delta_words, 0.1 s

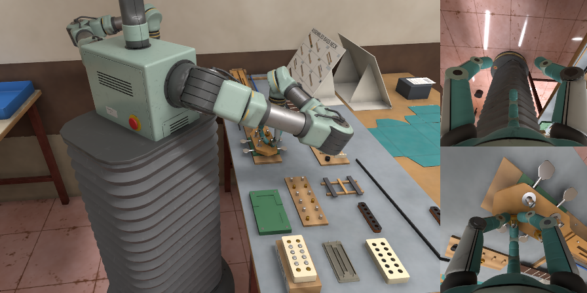R 174 656 1035, -6 100 0, -17 -1 99, 15, tips 0 -15 146, 14 8 146, -13 9 146. L -283 521 1396, 1 100 0, 76 0 64, 80, tips 0 48 147, 42 -24 146, -41 -24 146. Base. Camera 709, -1 55 84, 100 2 0

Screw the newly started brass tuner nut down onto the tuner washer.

R up 1 cw 2 open 4t500498499i502502499m497501500 L close 1t500500500i500500500m500500500 B500500500
